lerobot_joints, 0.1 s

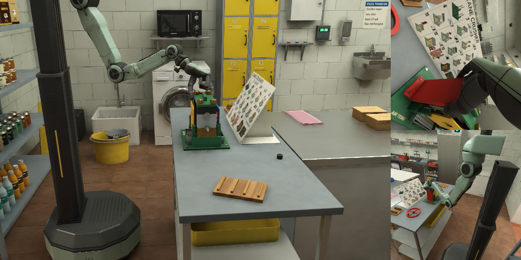R joints 26 18 99 -9 -70 -37, 637 -329 1044, -1 -55 -84, 100 -3 1, 53, tips 19 6 149, 20 103 150, 8 54 75, -13 52 67. Torso joints 783. Base. Camera 378 -1971 1460, 13 93 -33, 99 -14 0
{"j1.pos": 26.4, "j2.pos": 18.5, "j3.pos": 98.7, "j4.pos": -8.7, "j5.pos": -69.6, "j6.pos": -36.9, "grip.pos": 46, "thumb_x.pos": 19.1, "thumb_y.pos": 6.3, "thumb_z.pos": 148.9, "index_x.pos": 19.5, "index_y.pos": 103.1, "index_z.pos": 150.1, "middle_x.pos": 8.2, "middle_y.pos": 54.2, "middle_z.pos": 75.3, "ring_x.pos": -13.5, "ring_y.pos": 52.1, "ring_z.pos": 67.1, "t1.pos": 783.3, "forward.pos": 0.0, "left.pos": 0.0, "turn_left.pos": 0.0}

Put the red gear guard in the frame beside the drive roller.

{"j1.pos": 26.4, "j2.pos": 18.3, "j3.pos": 98.6, "j4.pos": -8.7, "j5.pos": -69.3, "j6.pos": -36.8, "grip.pos": 33, "thumb_x.pos": 19.8, "thumb_y.pos": 30.4, "thumb_z.pos": 147.8, "index_x.pos": 21.6, "index_y.pos": 79.9, "index_z.pos": 148.8, "middle_x.pos": 8.2, "middle_y.pos": 53.4, "middle_z.pos": 75.9, "ring_x.pos": -13.5, "ring_y.pos": 52.2, "ring_z.pos": 67.1, "t1.pos": 783.4, "forward.pos": -0.2, "left.pos": 0.0, "turn_left.pos": 0.0}
